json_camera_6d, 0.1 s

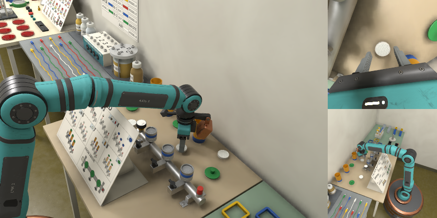R 74 140 1248, -5 80 60, 10 -60 80, 62. Base. Camera 901, 5 -79 -61
{"arm": {"position": [0.074, 0.140, 1.248], "rotation": [-0.993, -0.104, 0.049, 0.102, -0.598, 0.795], "gripper": 0.062}, "base": [0.000, 0.000, 0.000]}

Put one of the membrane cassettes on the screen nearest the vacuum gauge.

{"arm": {"position": [0.074, 0.149, 1.255], "rotation": [-0.993, -0.105, 0.049, 0.102, -0.597, 0.796], "gripper": 0.062}, "base": [0.000, 0.000, 0.000]}
